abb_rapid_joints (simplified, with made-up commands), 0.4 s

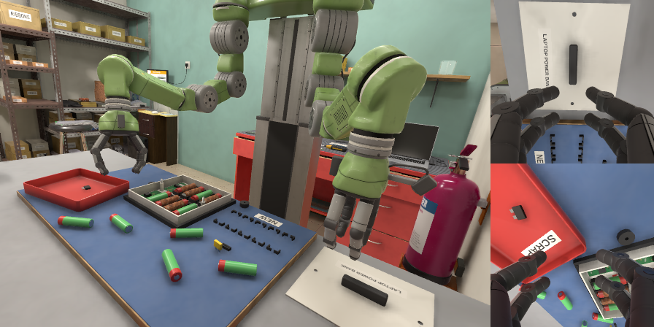R joints 0 -8 65 50 151 123 -18, 559 -134 86, 14 24 -96, -93 36 -5, 59, tips 19 -38 147, 18 37 147, -18 37 147, -18 -37 147. L joints 30 -1 55 59 60 -148 -151, 471 424 88, 0 0 -100, 100 -2 0, 31, tips 19 24 147, 18 -24 147, -18 -24 146, -18 24 146. Torso joints 709. Base. Camera 878 488 314, -78 -55 -28, -59 80 9
T_ROB_R: MoveAbsJ [-0.4,-7.6,65.2,50.4,151.3,123.1,-18.4], v10, fine, tool0;
T_ROB_R: g_MoveTo 59.5;
T_ROB_R: Set_thumb [18.6,-38.3,146.8];
T_ROB_R: Set_index [18.4,37.1,147.0];
T_ROB_R: Set_middle [-18.4,37.2,146.8];
T_ROB_R: Set_ring [-18.4,-37.3,146.8];
T_ROB_L: MoveAbsJ [30.2,-1.0,54.8,58.9,60.4,-148.2,-150.7], v10, fine, tool0;
T_ROB_L: g_MoveTo 31.1;
T_ROB_L: Set_thumb [18.7,23.5,146.7];
T_ROB_L: Set_index [18.4,-23.6,146.6];
T_ROB_L: Set_middle [-18.4,-23.8,146.3];
T_ROB_L: Set_ring [-18.4,23.7,146.1];
Set_torso [708.5];
Set_base [0.0,0.0,0.0];

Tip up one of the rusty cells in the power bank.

T_ROB_R: MoveAbsJ [-9.0,-31.4,63.3,81.9,152.2,107.5,29.0], v400, fine, tool0;
T_ROB_R: g_MoveTo 111.8;
T_ROB_R: Set_thumb [18.6,-65.7,147.0];
T_ROB_R: Set_index [18.4,65.5,147.3];
T_ROB_R: Set_middle [-18.4,65.7,147.0];
T_ROB_R: Set_ring [-18.4,-65.8,147.0];
T_ROB_L: MoveAbsJ [30.1,-0.8,54.6,58.8,60.3,-148.1,-150.8], v10, fine, tool0;
T_ROB_L: Set_thumb [18.7,23.2,146.3];
T_ROB_L: Set_index [18.4,-23.7,146.5];
T_ROB_L: Set_middle [-18.4,-23.5,146.1];
T_ROB_L: Set_ring [-18.4,23.3,146.0];
Set_base [-0.1,0.0,0.0];
